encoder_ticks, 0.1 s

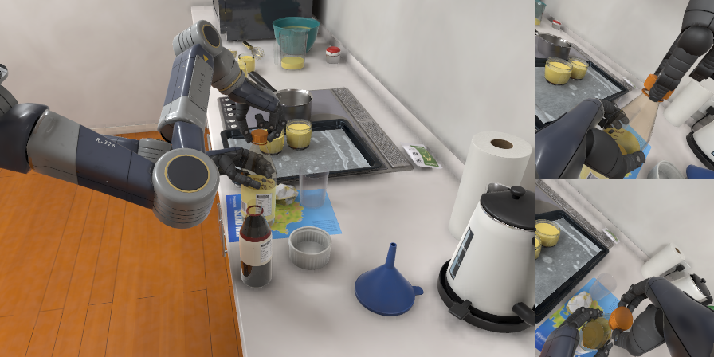R joints 56 73 -67 95 38 -98 62, 545 -358 224, 0 0 -100, 77 -64 0, 28, tips 14 25 124, 24 68 125, 6 67 124, -10 40 64, -21 40 58. L joints -37 51 -42 40 -25 -22 134, 537 -364 118, 12 -90 -41, -99 -12 -3, 50, tips 25 -18 124, 23 -83 125, 4 -83 125, -12 -83 121, -27 -78 110. Torso joints 633. Camera -144 -864 678, 68 48 -55, 57 -82 -1
2683,2877,1285,3125,2477,931,2752,28,14,25,124,24,68,125,6,67,124,-10,40,64,-21,40,58,1628,2630,1575,2501,1767,1793,3569,50,25,-18,124,23,-83,125,4,-83,125,-12,-83,121,-27,-78,110,633

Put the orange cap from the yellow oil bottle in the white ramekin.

2696,2878,1284,3126,2495,959,2709,13,16,44,118,23,59,122,6,59,122,-10,40,61,-20,40,56,1623,2627,1576,2487,1777,1795,3572,36,23,-69,100,20,-50,117,4,-64,121,-13,-75,120,-27,-76,109,633
